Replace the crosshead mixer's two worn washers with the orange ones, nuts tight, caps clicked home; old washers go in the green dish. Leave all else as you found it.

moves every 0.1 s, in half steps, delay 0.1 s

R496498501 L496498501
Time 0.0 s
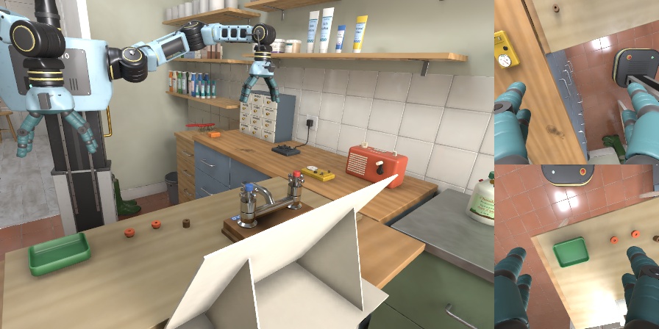C520 R396546398500600500593500536112t519434631i519566631m481566631r481434631e324469415 L514526512500600500407500464112t519566631i519434631m481434631r481566631e446473548

hold
L494502493501502502500
L484512476499506504500
L471528446497514511500e524526489
L453542412497522518500e537542483
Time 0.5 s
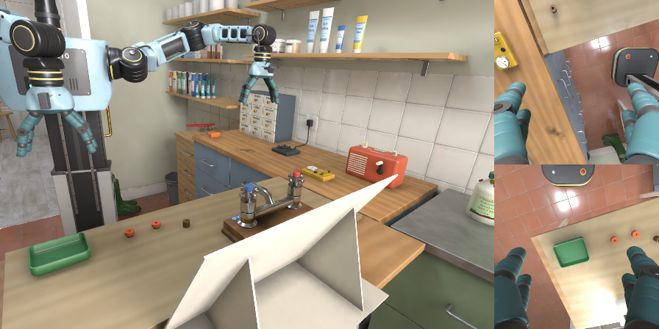C520 R396546398500600500593500536112t519434631i519566631m481566631r481434631e324469415 L513528510498600500406498466112t519566631i519434631m481434631r481566631e446473548

L431550381496532522500e549560475
L407550352495540526500e555570462
L383544333495550526500e561580446
L356532322495558526500e564590428
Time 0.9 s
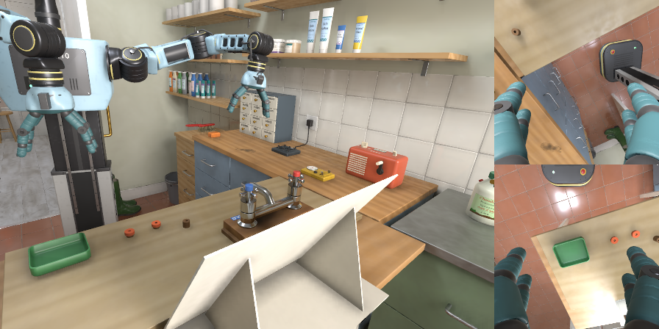C520 R396546398500600500593500536112t519434631i519566631m481566631r481434631e324469415 L501536489485599500402485484112t519566631i519434631m481434631r481566631e453481544

L336516324494562521500e562596414
L346502350491552513500e547580421
L375494389490536507500e534556433
L404490424490520503500
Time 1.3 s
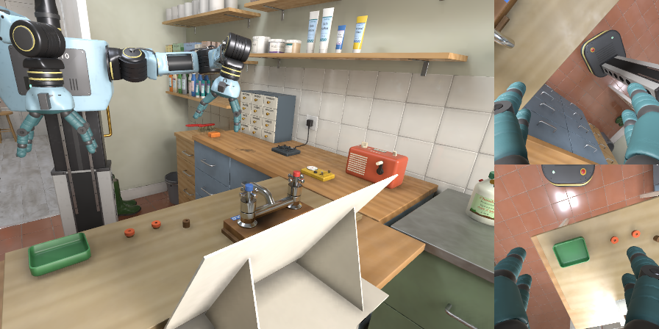C520 R396546398500600500593500536112t519434631i519566631m481566631r481434631e324469415 L476539461476597504405475517112t519566631i519434631m481434631r481566631e463496532

L422486442492514500500
L428482449493512496500e512516457
Re504500501 L431478452494512493500e511498459
Re504502501 L435474457495510489500e507484462
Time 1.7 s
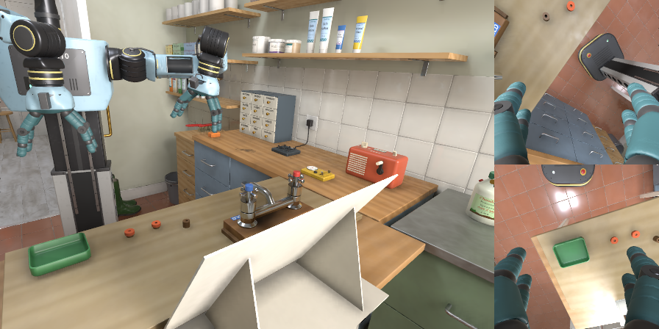C520 R396546399500600500593500536112t519434631i519566631m481566631r481434631e324469415 L463537450477597502406477526112t519566631i519434631m481434631r481566631e466501524

L440468462495510485500e504476465
L445464469497510482500e502468466
R497498503 L451464477496508480500e501466470
L462470486497504482500e499466477
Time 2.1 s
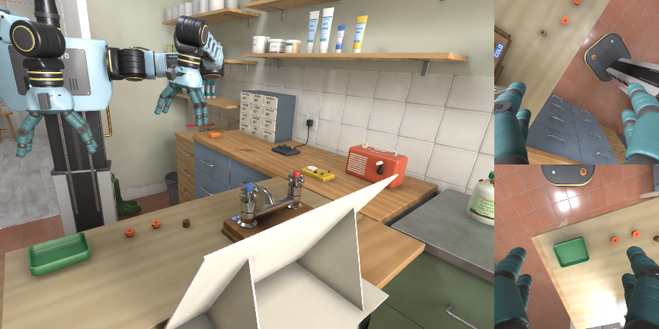C520 R396546398500600500593500536112t519434631i519566631m481566631r481434631e324469415 L454533444485599501407486532112t519566631i519434631m481434631r481566631e467498518

L471474494497502482500e497466484
L479476498499500484500e498468492
L484480501500500485500e498474492
L488484502499500490500e496478495
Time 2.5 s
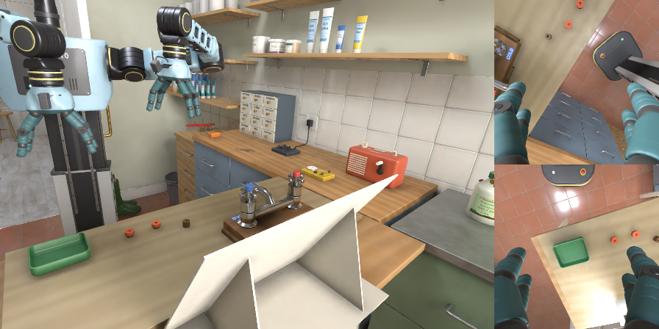C520 R396546398500600500593500536112t519434631i519566631m481566631r481434631e324469415 L450528442496600500406496534112t519566631i519434631m481434631r481566631e467492515

L492488500500500494500
hold
L496496501499500498500
hold
